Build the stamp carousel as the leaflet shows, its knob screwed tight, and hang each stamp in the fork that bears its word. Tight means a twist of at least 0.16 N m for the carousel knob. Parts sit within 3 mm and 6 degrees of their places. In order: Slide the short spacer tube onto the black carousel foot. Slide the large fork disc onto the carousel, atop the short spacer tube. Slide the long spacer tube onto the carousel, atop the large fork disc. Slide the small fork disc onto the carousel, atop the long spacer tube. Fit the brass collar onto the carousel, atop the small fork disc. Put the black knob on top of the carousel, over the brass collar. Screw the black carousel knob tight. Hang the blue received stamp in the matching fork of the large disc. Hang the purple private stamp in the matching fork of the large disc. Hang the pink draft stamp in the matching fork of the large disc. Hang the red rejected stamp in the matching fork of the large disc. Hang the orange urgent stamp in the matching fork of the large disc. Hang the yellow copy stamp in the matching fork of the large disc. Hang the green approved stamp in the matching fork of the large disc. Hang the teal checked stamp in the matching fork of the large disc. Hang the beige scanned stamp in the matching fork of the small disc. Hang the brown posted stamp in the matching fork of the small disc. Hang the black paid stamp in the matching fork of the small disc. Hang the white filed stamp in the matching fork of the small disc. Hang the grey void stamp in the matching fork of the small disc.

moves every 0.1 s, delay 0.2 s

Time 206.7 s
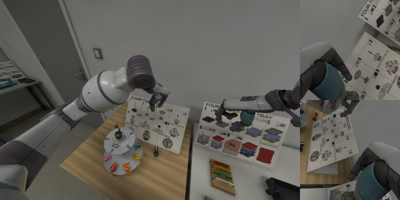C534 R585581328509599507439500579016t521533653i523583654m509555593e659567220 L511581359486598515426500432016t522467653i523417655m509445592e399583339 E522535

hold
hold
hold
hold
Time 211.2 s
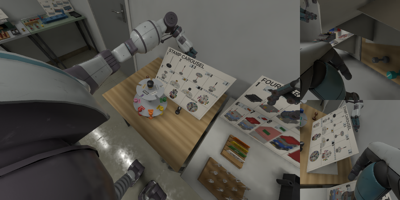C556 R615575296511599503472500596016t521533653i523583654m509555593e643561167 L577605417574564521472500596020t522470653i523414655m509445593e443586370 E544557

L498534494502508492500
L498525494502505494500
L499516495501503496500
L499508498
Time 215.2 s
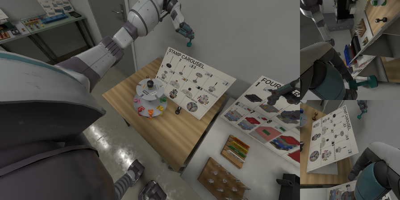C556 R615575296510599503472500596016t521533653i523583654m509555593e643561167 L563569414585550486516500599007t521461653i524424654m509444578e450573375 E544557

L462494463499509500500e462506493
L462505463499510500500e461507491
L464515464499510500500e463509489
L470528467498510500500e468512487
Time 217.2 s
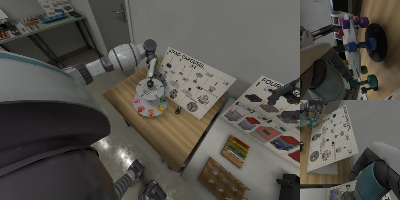C556 R615575296511599503472500596016t521533653i523583654m509555593e643561167 L523621359572550452556500583007t522461653i524424654m509444578e405593355 E544557

hold
L497501498499500500500
L493502495
L491502493499500500500
L491502493499500501500
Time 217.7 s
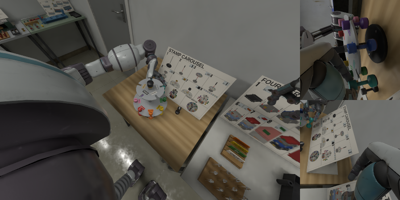C556 R614575296510599503472500596016t521533653i523583654m509555593e643561167 L522622359572550451556500583007t522461653i524424654m509444578e404593354 E544557

L492502492
L492501491
L493501492
L495501493
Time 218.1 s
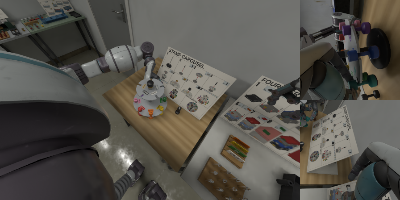C556 R615575296510599503472500596016t521533653i523583654m509555593e643561167 L518623355571550451556502583007t522461653i524424654m509444578e400592353 E544557

L498502496
L500502499t504480494i503518494
L500502500t501493498i501506498
Lt500501500i500499500
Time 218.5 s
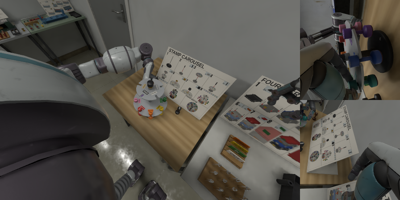C556 R615575296510599503472500596016t521533653i523583654m509555593e643561167 L517623353571550451556502583007t522461653i524424654m509444578e397591352 E544557

hold
Lt500501500
Li500500499
Lt500502500i499498500
Lt500503500i499496500
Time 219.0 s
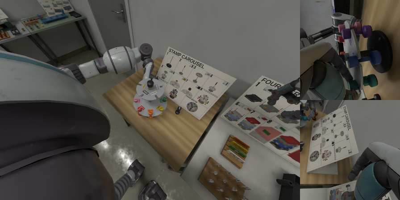C556 R615575296511599503472500596016t521533653i523583654m509555593e643561167 L517624353571550451556502583010t521464653i524422655m509444578e397591351 E544557

Lt500503500
Lm500501506
Li500499500m500502509
Lm500502509
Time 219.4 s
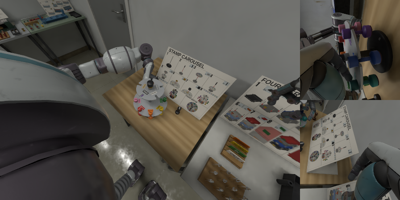C556 R615575296511599503472500596016t521533653i523583654m509555593e643561167 L517624353571550451556502583015t521466653i523419654m509444578e397591351 E544557

Li500499500m500502505
Lm500501504
Lm500500503
Lt500503500i499497500
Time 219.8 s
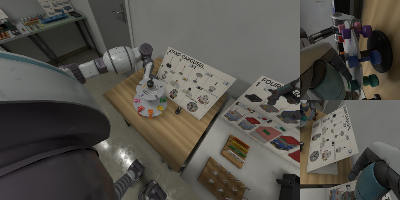C556 R615575296511599503472500596016t521533653i523583654m509555593e643561167 L517624353571550451556502583015t521467653i523417654m509447588e397591351 E544557

L497498502m499499502
L494495505499500500500m499499502
L490490513497499500500m500499501e495490503
L488486522495497501500m500499501
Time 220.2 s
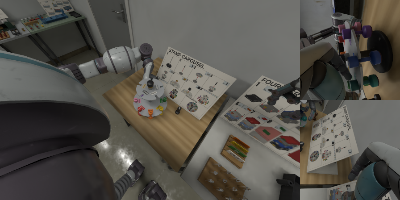C556 R614575296510599503472500596016t521533653i523583654m509555593e643561167 L516623353571550451556502583018t521469653i522415654m509447591e397591351 E544557

L491484532492494503500
L495485539489491505500
L496487543492490506500
L494492544498489507500e504489509
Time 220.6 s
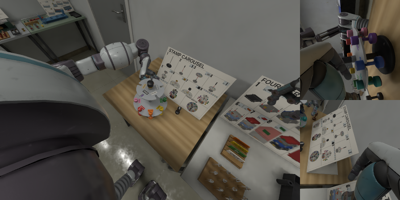C556 R615575296511599503472500596016t521533653i523583654m509555593e643561167 L512618363573548451552509585020t521470653i522414654m509446593e396588353 E544557

L492497539505490509500e498483508
L490501534509491509500e496483506
L491504532511492510500e496485505
L493506532511492511500e499487506
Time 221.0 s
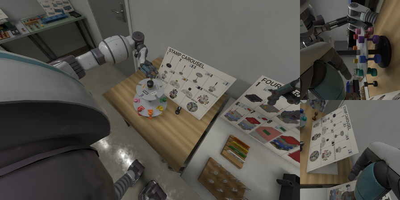C556 R614575296511599503472500596016t521533653i523583654m509555593e643561167 L509614381574554460537518591020t521470653i522414654m508446593e398584356 E544557

L498506535511492511500
L502505540510492512500
L509506542508492513500
L516507540506492513500
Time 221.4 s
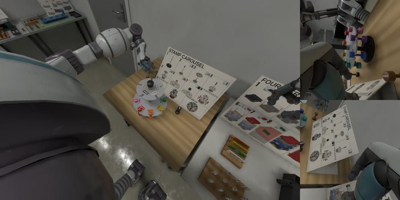C556 R615575296511599503472500596016t521533653i523583654m509555593e643561167 L506617397568570478524508597020t521470653i522414654m508446593e399579360 E544557

L522507531505493512500
L524505521504494510500e530499512
L520503511503495507500
L514502505503496505500
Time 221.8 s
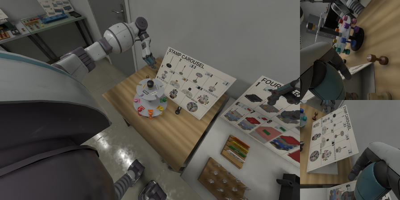C556 R615575296511599503472500596016t521533653i523583654m509555593e643561167 L512621414556582491513503599020t521470653i522414654m508446593e413580365 E544557

L507502501
L502500500
L500500500
hold
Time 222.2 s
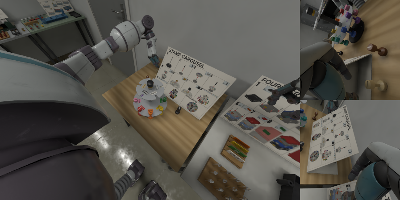C556 R614575296511599503472500596016t521533653i523583654m509555593e643561167 L518622417550587496507500600020t521470653i522414654m508446593e420579368 E544557

L500501500
L499506499
L497512499
L496518499
L497522499
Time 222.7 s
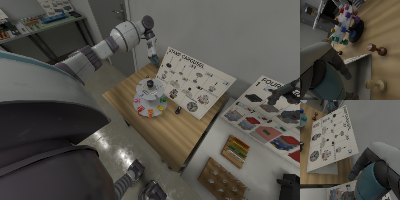C556 R614575296510599503472500596016t521533653i523583654m509555593e643561167 L518623417550587497507500600020t521470653i522414654m508446593e420580368 E544557

L498523499
L500520499t500499500
L501513500t500496500i500504500
L501508500t500492500i501508500
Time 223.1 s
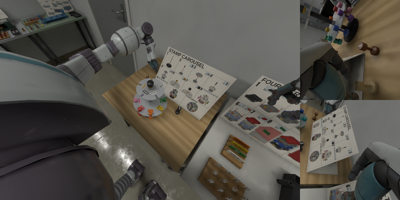C556 R614575296511599503472500596016t521533653i523583654m509555593e643561167 L516632416550587497507500600020t521470653i522414654m508446593e419583366 E544557

Lt500490500i501510500
Lt500498500i500502500
L500500500t501491497i501510497m500500497
Lt502481494i503519494m500501496
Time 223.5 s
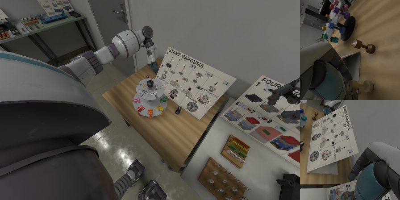C556 R614575296511599503472500596016t521533653i523583654m509555593e643561167 L517636416550587496507500600009t521463653i523421655m508446593e420584366 E544557

Lt503476492i504523492m500501496
Lm500500496
L499499500t503476492i504523492m500500496
L498495500m500500496
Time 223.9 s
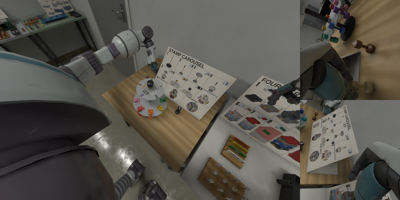C556 R614575296511599503472500596016t521533653i523583654m509555593e643561167 L517636416550587497507500600006t521461652i524423654m509446589e420584366 E544557

L496489500m500500496
L488481500m500500496
L479475500
L469472498499501500500t504476492m500500497e473480498
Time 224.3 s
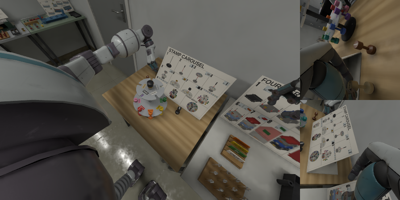C556 R614575296510599503472500596016t521533653i523583654m509555593e643561167 L516634416550587497507500600006t521460652i524423654m509446584e419583366 E544557

L463470495
L461470488500502500500m500499498
L464472479
L471473470499503500500
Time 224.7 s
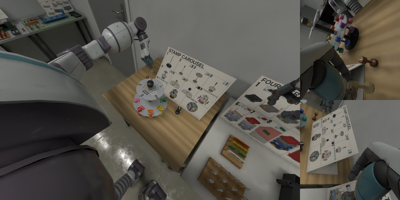C556 R615575296510599503472500596016t521533653i523583654m509555593e643561167 L504622416550587496508500600005t520460652i524423654m509446580e407576365 E544557

L477475463499504500500
L483478458499504500500e463463487
L486479455499503499500
L487481453498503499500
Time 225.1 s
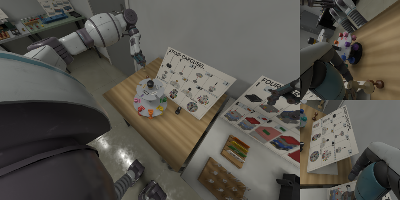C556 R615575296510599503472500596016t521533653i523583654m509555593e643561167 L490610404549587495511499599006t520460652i524423654m509445579e389564359 E544557

L488482453498504500500
L488484453498504500500t505476492m500499499
L488484453499504499500
L489484452499503499500
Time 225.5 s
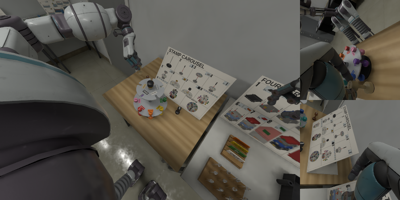C556 R615575296510599503472500596016t521533653i523583654m509555593e643561167 L484602384549587493516499599006t520460652i524423654m509445579e375542353 E544557

L491484452498503499500
L494486455498504499500
L498488459499504500500
L503491467
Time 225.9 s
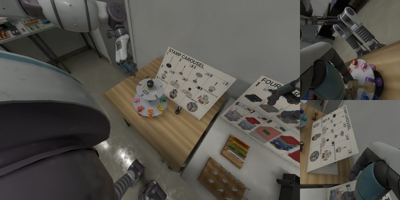C556 R615575296510599503472500596016t521533653i523583654m509555593e643561167 L480595363549587491520499598006t521460652i524423654m509444578e369512346 E544557

L507494476
L507497486499501499500
L506499494
hold
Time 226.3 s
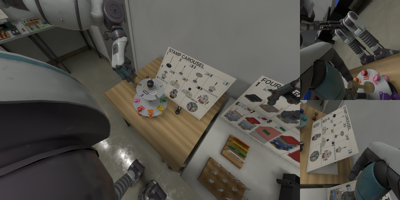C556 R615575296510599503472500596016t521533653i523583654m509555593e643561167 L480591348548587489524499597006t521460652i524423654m509444578e368504342 E544557

hold
L500500500
hold
Lt506476492
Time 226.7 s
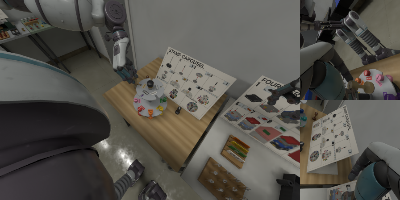C556 R615575296511599503472500596016t521533653i523583654m509555593e643561167 L482590346549587488524500597006t521460652i524423654m509444578e368505342 E544557

L503501499498500500500
L506502497497500501500
L509503496
L510503496499500500500
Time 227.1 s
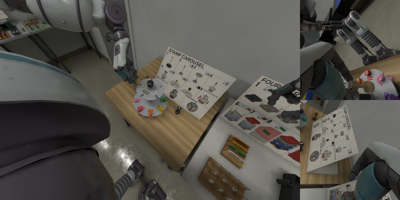C556 R615575296511599503472500596016t521533653i523583654m509555593e643561167 L483591346549586486524502597006t522460652i524423654m509444578e368506343 E544557

L510501495499500500500
L510501495
L509502497
L507502499
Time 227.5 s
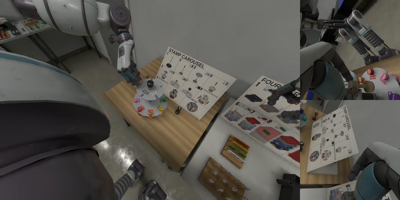C556 R615575296511599503472500596016t521533653i523583654m509555593e643561167 L487591344548587485524503597007t522460653i524423654m509444578e369514346 E544557

L504502500
L501503500t503482494i502517494
Lt501494498i501506498
Lt500501500i501500500
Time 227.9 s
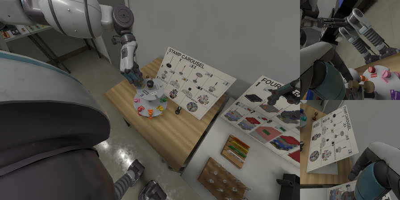C556 R614575296511599503472500596016t521533653i523583654m509555593e643561167 L489592343548587485524503597007t522460653i524423654m509444578e370520348 E544557

Li500499500
hold
Lt501500500i499499500
Lt500503500i500498500
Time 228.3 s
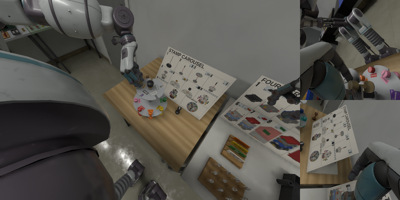C556 R615575296511599503472500596016t521533653i523583654m509555593e643561167 L489593343548587485524503597010t522463653i524421655m509444578e370520348 E544557

Lt500503500i500498500
hold
Lt500502500i500499500m500501505
Li500499500m500500507
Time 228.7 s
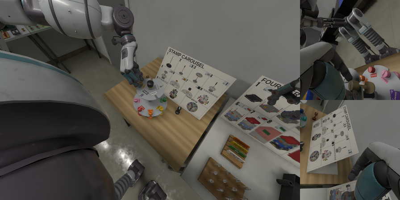C556 R615575296511599503472500596016t521533653i523583654m509555593e643561167 L489593343548587485524503597013t522465653i523419655m509444578e370520348 E544557

Lt499501500m500500507
Li499499500m500500504
Lm500500503
Lm500500503
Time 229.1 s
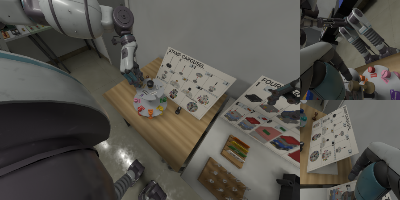C556 R615575296511599503472500596016t521533653i523583654m509555593e643561167 L489593343548587485524503597015t522466653i523418655m509445586e370520348 E544557

Lt500503500i500497500
L498496500m500500503
L495492502500499500500m500500503
L489488505500496501500
L484487509500493503500m500500502
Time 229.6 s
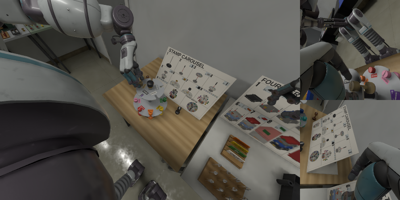C556 R615575296510599503472500596016t521533653i523583654m509555593e643561167 L489592343548586485524503597019t521469653i523415655m509445590e370519348 E544557

L481492512501489504500m500501502
L481499515501485504500
L483504518500483505500e497466482
L486506520500483505500e501475488
